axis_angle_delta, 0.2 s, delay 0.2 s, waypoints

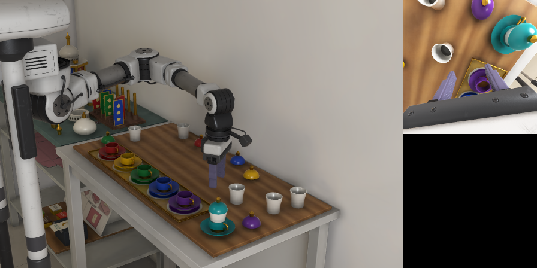R 599 -274 867, -1 0 -100, -82 -57 0, 62. Base. Camera -272 -1380 1555, 55 75 -37, 81 -59 1

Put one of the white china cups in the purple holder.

position: 5.9 -5.5 0.0; rotation: 0.00 -0.02 1.00 23.0
base: 0.0 0.0 0.0
